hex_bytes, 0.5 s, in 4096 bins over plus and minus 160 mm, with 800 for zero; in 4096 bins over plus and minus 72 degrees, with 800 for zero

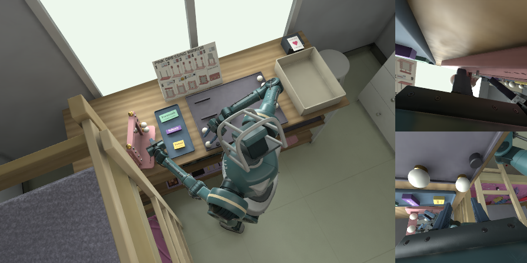R -35 1709 718, -55 71 -44, 68 7 -73, 46. L -396 1764 738, -44 51 74, -86 0 -52, 0. Base. Camera 1800, -5 91 41, 100 6 0

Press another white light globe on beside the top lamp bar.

84C8647F17F0800872960800800800800800800FF2800800800
